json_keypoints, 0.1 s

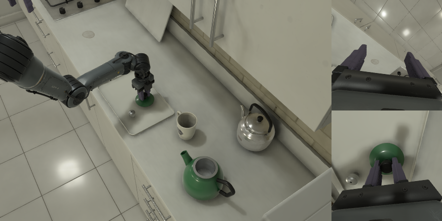R 527 -339 43, 1 0 -100, 94 -33 1, 28. L 500 261 361, 0 0 -100, 0 100 0, 94. Base. Camera -327 -910 1215, 55 29 -78, 47 -88 0
{"right": {"points": [525.0, -339.5, 163.2, 504.1, -331.1, 42.9, 549.4, -346.9, 43.5]}, "left": {"points": [499.4, 261.5, 481.2, 499.6, 318.4, 361.1, 499.5, 204.4, 361.2]}, "base": [0.0, 0.0, 0.000]}

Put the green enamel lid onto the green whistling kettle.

{"right": {"points": [519.7, -337.6, 151.2, 504.1, -327.5, 31.2, 536.1, -346.4, 31.2]}, "left": {"points": [498.3, 262.3, 480.9, 498.3, 319.3, 360.9, 498.3, 205.3, 360.9]}}
